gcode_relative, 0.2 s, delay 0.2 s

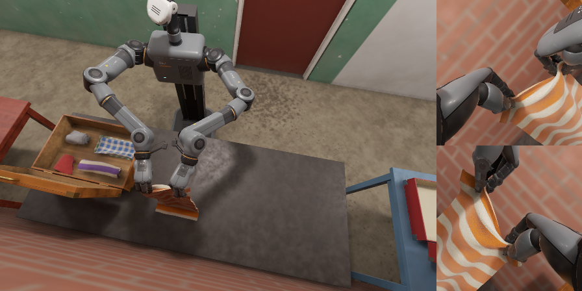R 780 -13 1118, 49 -2 -87, 85 20 48, 1, tips 15 35 124, 24 52 125, 6 53 127, -13 48 121. L 787 122 1166, 41 -3 -91, -86 32 -40, 0, tips 16 -40 124, 24 -51 125, 6 -52 126, -13 -48 121. Base. Camera 928 272 1999, -39 -1 -92, -8 100 3

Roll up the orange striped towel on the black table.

T1 G91 G1 X-17.7 Y0.6 Z-18.5 A-0.3 B0.8 C0.0 S0.0
T2 G91 G1 X-20.4 Y1.2 Z-19.7 A0.0 B1.6 C0.1 S0.0
